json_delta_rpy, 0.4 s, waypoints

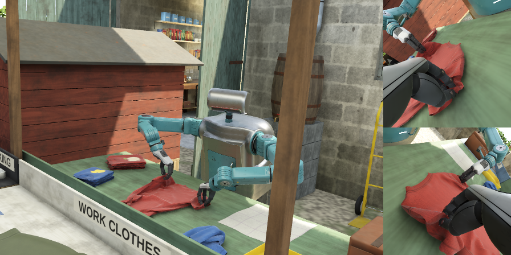R 450 -116 64, 0 -4 -100, -9 100 -4, 0, tips 16 42 122, 20 56 125, 4 54 124. L 444 163 14, -2 -16 -99, 11 98 -16, 0, tips 17 -44 122, 25 -56 125, 5 -53 123. Base. Camera 1670 1305 718, -68 -70 -20, -72 69 6

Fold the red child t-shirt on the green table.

{"right": {"position": {"x": -1.6, "y": 24.7, "z": -2.8}, "rotation": {"roll": -4.7, "pitch": -0.5, "yaw": 0.1}, "thumb": {"thumb_x": 2.8, "thumb_y": 20.2, "thumb_z": -9.3}, "index": {"index_x": -0.5, "index_y": -15.9, "index_z": -6.8}, "middle": {"middle_x": 0.4, "middle_y": -5.3, "middle_z": -2.7}}, "left": {"position": {"x": 0.2, "y": -0.1, "z": -0.5}, "thumb": {"thumb_x": 1.0, "thumb_y": -18.4, "thumb_z": -8.8}, "index": {"index_x": -4.5, "index_y": 15.9, "index_z": -7.4}, "middle": {"middle_x": 0.2, "middle_y": 4.1, "middle_z": -2.1}}, "base": {"forward": 0.1, "left": 0.0, "turn_left": 0.0}}
